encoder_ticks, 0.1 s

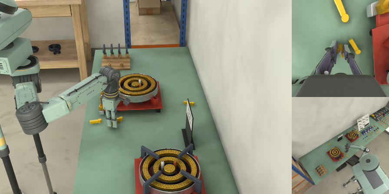R joints 64 97 -80 123 102 -95 -114, 623 -16 28, 0 0 -100, 12 99 0, 18. Torso joints 618. Base. Camera 1027 -1223 1005, -17 81 -56, 98 19 -1
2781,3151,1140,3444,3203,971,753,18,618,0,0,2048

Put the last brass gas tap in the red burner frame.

2777,3162,1163,3440,3224,957,759,0,619,0,0,2048
